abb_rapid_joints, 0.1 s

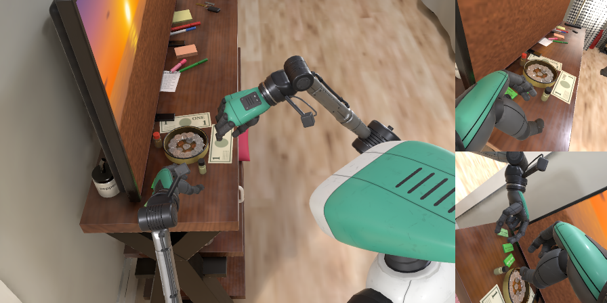R joints 96 24 -31 99 72 -84 -25, 632 -24 179, 41 17 -89, 21 94 28, 17, tips 15 25 124, 15 69 125, 6 44 74, -10 40 66, -22 39 60. L joints 70 30 -18 106 63 -76 52, 656 85 84, -2 -75 -66, -100 3 -1, 42, tips 15 -18 124, 24 -75 125, 6 -75 125, -10 -41 65, -21 -39 59. Torso joints 38. Camera 83 458 916, 51 -44 -74, -70 -72 -5
T_ROB_R: MoveAbsJ [96.4,24.0,-31.3,99.4,72.1,-83.6,-24.8], vmax, fine, tool0;
T_ROB_R: g_MoveTo 16.5;
T_ROB_R: Set_thumb [14.8,24.8,124.2];
T_ROB_R: Set_index [15.1,68.8,125.5];
T_ROB_R: Set_middle [5.9,43.9,74.4];
T_ROB_R: Set_ring [-9.7,40.2,65.7];
T_ROB_R: Set_little [-21.5,39.4,59.7];
T_ROB_L: MoveAbsJ [70.1,30.1,-17.7,105.9,62.5,-76.4,51.9], vmax, fine, tool0;
T_ROB_L: g_MoveTo 41.9;
T_ROB_L: Set_thumb [15.2,-18.3,124.0];
T_ROB_L: Set_index [23.6,-75.0,125.2];
T_ROB_L: Set_middle [6.2,-75.3,125.2];
T_ROB_L: Set_ring [-10.1,-40.6,65.5];
T_ROB_L: Set_little [-21.3,-38.5,59.0];
Set_torso [37.6];

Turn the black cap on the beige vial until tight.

T_ROB_R: MoveAbsJ [93.9,26.5,-29.6,105.8,71.9,-82.8,-23.3], vmax, fine, tool0;
T_ROB_R: g_MoveTo 16.8;
T_ROB_R: Set_thumb [14.9,24.6,124.3];
T_ROB_R: Set_index [14.8,69.1,125.4];
T_ROB_R: Set_middle [5.8,43.8,74.4];
T_ROB_R: Set_little [-21.4,39.5,59.7];
T_ROB_L: MoveAbsJ [68.5,33.1,-14.3,110.4,65.7,-79.3,53.3], vmax, fine, tool0;
T_ROB_L: Set_thumb [15.3,-18.3,124.0];
T_ROB_L: Set_ring [-10.1,-40.7,66.4];
T_ROB_L: Set_little [-21.1,-38.7,59.4];
